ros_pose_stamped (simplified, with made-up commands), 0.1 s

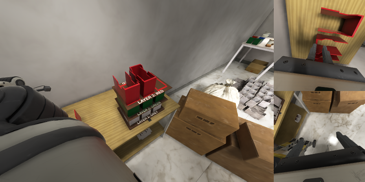R 267 -362 405, 36 14 -92, 36 -93 0, 110. L 16 662 188, 0 0 -100, -38 -92 0, 21. Base. Head 38 43. Camera 105 51 642, 58 45 -68, 62 -79 0
right_pose: {position: {x: 0.2665, y: -0.3619, z: 0.4047}, orientation: {x: -0.964, y: -0.178, z: -0.196, w: 0.037}}
right_gripper: {position: 0.1100}
left_pose: {position: {x: 0.0156, y: 0.6622, z: 0.1876}, orientation: {x: 0.981, y: -0.195, z: 0.002, w: 0.002}}
left_gripper: {position: 0.0211}
base: {forward: 0.0000, left: 0.0000, turn_left: 0.000}
head: {pan: 0.664, tilt: 0.751}

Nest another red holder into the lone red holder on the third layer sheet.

right_pose: {position: {x: 0.2667, y: -0.3618, z: 0.4050}, orientation: {x: -0.964, y: -0.178, z: -0.196, w: 0.037}}
left_pose: {position: {x: -0.0102, y: 0.6789, z: 0.1616}, orientation: {x: 0.987, y: -0.161, z: 0.002, w: 0.002}}
